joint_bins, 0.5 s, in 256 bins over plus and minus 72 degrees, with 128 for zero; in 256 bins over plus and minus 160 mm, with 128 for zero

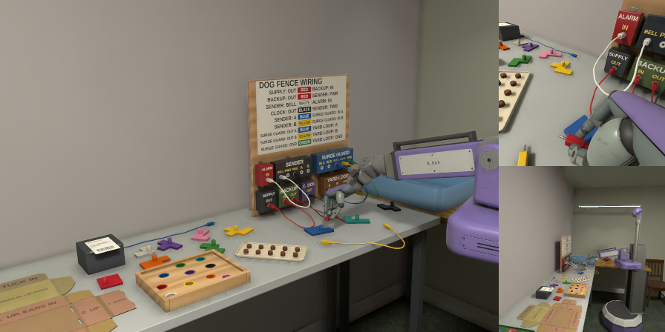R joints 20 76 24 43 -56 -28, 612 -54 73, -5 50 -87, 100 1 -5, 0, tips 16 38 121, 16 61 122, 7 32 72, -8 29 66, -17 31 58. Torso joints 686. Base. Camera -171 1315 626, 63 -75 -22, -77 -64 -3

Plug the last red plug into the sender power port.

122 133 118 104 146 178 0 128 126 129 128 129 129 128 128 127 128 128 127 128 128 128 128 128 128 128
